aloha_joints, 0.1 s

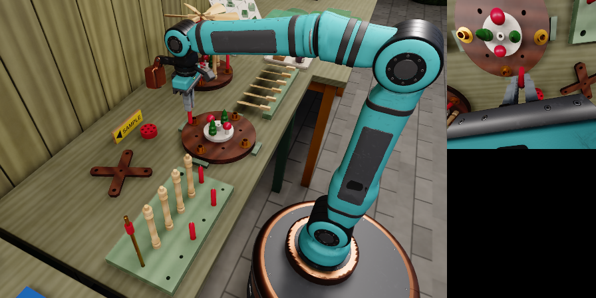R joints -15 -6 108 1 78 -8, 571 137 139, 0 1 -100, -39 92 1, 13. Camera -76 694 742, 49 -54 -68, -75 -67 0
[-0.259, -0.109, 1.893, 0.010, 1.356, -0.141, 0.12]

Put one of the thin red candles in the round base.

[-0.179, -0.075, 1.871, 0.002, 1.342, -0.220, 0.08]
